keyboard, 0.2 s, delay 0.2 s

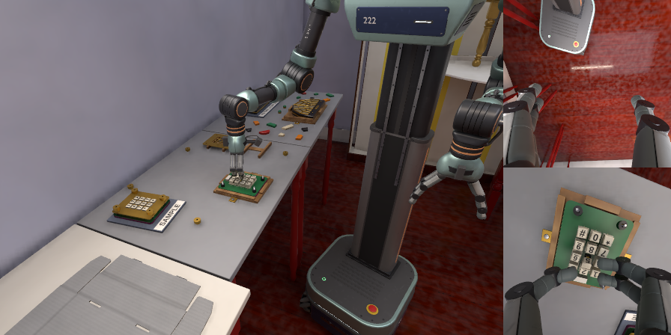R -74 557 877, 0 100 -1, -9 -1 -100, 25, tips 0 -21 129, 12 21 130, -12 21 130. L 462 506 592, 0 100 0, 86 0 -52, 126, tips 0 75 145, 12 -74 147, -12 -74 147. Base. Camera 621, -3 53 85, 100 6 0

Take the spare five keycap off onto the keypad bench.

R> f3 x2 thumb 0 0 1 index 0 2 1 middle 0 2 1
